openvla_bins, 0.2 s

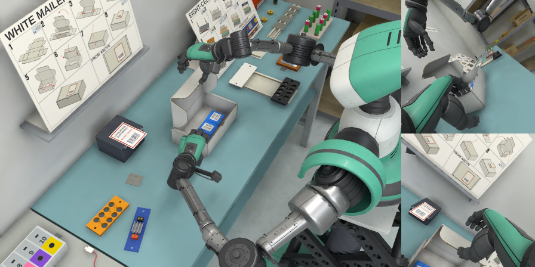R -26 -181 1408, -21 54 81, -84 -53 14, 53, tips 15 13 125, 21 81 126, 4 81 125, -12 81 121, -28 83 109. L 3 56 1479, 14 19 97, -21 97 -16, 59, tips 15 -10 124, 21 -84 125, 4 -84 125, -13 -85 122, -27 -84 111. Base. Camera 2062, -1 -66 -75

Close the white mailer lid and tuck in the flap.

116 129 140 115 145 113 142 128 128 128 128 128 128 128 128 128 128 128 128 128 128 128 128 128 128 128 128 128 146 128 128 128 128 128 128 128 128 128 128 128 128 128 128 128 128 128 128
